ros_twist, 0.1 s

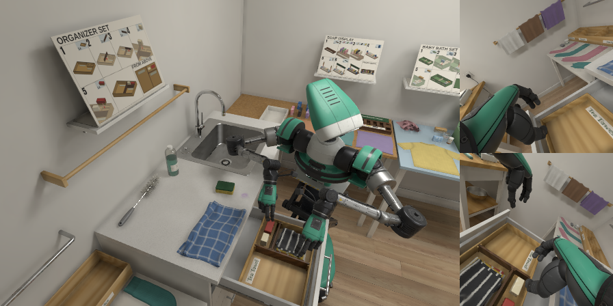R 470 -17 234, 0 17 -99, 92 39 7, 45, tips 15 17 124, 23 77 126, 6 77 125, -10 40 66, -21 39 59. L 559 171 275, 18 -12 -98, -94 -30 -14, 45, tips 15 -17 124, 24 -77 125, 6 -77 125, -10 -40 66, -21 -39 60. Base. Camera 1203 375 1164, -60 -53 -59, -67 75 1

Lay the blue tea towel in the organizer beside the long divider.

right_twist: {linear: {x: 0.122, y: -0.113, z: 0.027}, angular: {x: 0.08, y: 0.13, z: 0.07}}
right_gripper: {position: 0.047}
right_thumb: {thumb_x: 0.000, thumb_y: 0.000, thumb_z: 0.000}
right_index: {index_x: 0.000, index_y: 0.000, index_z: 0.000}
right_middle: {middle_x: 0.000, middle_y: 0.017, middle_z: 0.001}
right_ring: {ring_x: 0.000, ring_y: 0.000, ring_z: 0.000}
right_little: {little_x: 0.000, little_y: 0.000, little_z: 0.000}
left_twist: {linear: {x: 0.045, y: -0.180, z: -0.015}, angular: {x: -0.14, y: 0.01, z: -0.10}}
left_gripper: {position: 0.047}
left_thumb: {thumb_x: -0.001, thumb_y: 0.019, thumb_z: 0.000}
left_index: {index_x: 0.000, index_y: -0.014, index_z: 0.000}
left_middle: {middle_x: 0.000, middle_y: 0.000, middle_z: 0.000}
left_ring: {ring_x: 0.000, ring_y: 0.000, ring_z: 0.000}
left_little: {little_x: 0.000, little_y: 0.000, little_z: 0.000}
cmd_vel: {linear: {x: 0.000, y: 0.000}, angular: {z: 0.00}}
